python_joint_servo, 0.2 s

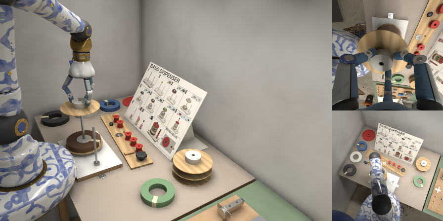R joints -41 4 -6 119 1 63 59, 325 185 220, -9 -5 -99, 90 -43 -6, 50, tips 0 -37 147, 19 11 143, -33 21 147. Torso joints 582. Base. Camera 55 -776 676, 50 74 -46, 84 -54 4
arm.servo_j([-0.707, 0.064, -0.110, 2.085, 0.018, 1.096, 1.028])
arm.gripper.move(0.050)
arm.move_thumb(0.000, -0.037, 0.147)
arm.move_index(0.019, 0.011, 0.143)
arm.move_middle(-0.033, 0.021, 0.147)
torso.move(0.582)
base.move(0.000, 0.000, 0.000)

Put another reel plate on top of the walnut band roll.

arm.servo_j([-0.706, 0.082, -0.109, 2.106, 0.021, 1.058, 1.026])
arm.gripper.move(0.035)
arm.move_thumb(0.000, -0.025, 0.144)
arm.move_index(0.019, 0.010, 0.142)
arm.move_middle(-0.022, 0.006, 0.142)
